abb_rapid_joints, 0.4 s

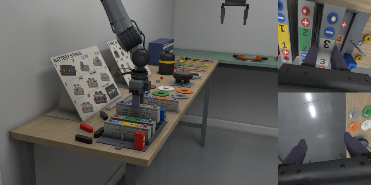R joints 118 -3 -124 118 -47 10 -153, 320 18 423, 0 0 -100, 0 100 0, 94. L joints -43 56 -73 98 33 -31 -29, -167 315 93, 0 0 -100, 100 0 0, 34. Torso joints 768. Base. Camera -1301 -91 516, 90 32 -29, 34 -94 3
T_ROB_R: MoveAbsJ [118.0,-3.4,-123.5,118.4,-47.0,9.8,-153.0], vmax, fine, tool0;
T_ROB_R: g_MoveTo 94.0;
T_ROB_L: MoveAbsJ [-42.5,56.2,-73.3,98.2,33.5,-31.1,-29.2], vmax, fine, tool0;
T_ROB_L: g_MoveTo 33.7;
Set_torso [768.0];
Set_base [0.0,0.0,0.0];

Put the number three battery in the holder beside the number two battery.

T_ROB_R: MoveAbsJ [118.0,-3.4,-123.6,118.4,-47.0,9.7,-153.0], vmax, fine, tool0;
T_ROB_L: MoveAbsJ [-40.5,52.7,-72.4,91.9,30.0,-29.1,-27.3], vmax, fine, tool0;
T_ROB_L: g_MoveTo 23.7;
Set_base [-0.1,0.1,0.0];
